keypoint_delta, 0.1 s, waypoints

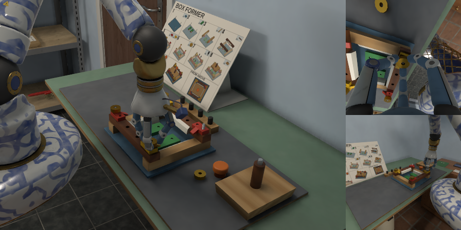R -36 509 730, 2 100 2, -93 2 -37, 22, tips 0 -19 147, 16 9 146, -18 9 146. Base. Camera 609, 2 51 86, 100 -3 0

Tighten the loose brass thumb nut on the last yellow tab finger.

R499500499485501477509499525t500517492i480494490m519486488 B500500500
